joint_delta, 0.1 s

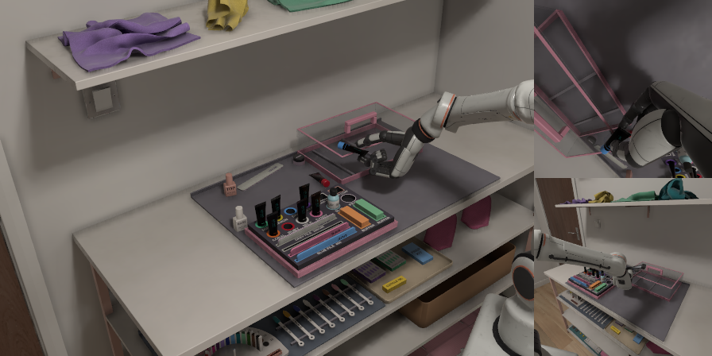R joints 40 -4 122 36 42 98, 590 -280 107, 98 -2 -17, -17 1 -98, 9, tips 22 45 177, 22 90 178, 9 62 105, -14 57 94, -30 55 85. Torso joints 297. Base. Camera 47 1097 931, 45 -72 -52, -86 -51 -5

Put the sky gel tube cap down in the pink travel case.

R501499501502499498495t500504500i500496500m500499500r500500500l500500499 B500500500
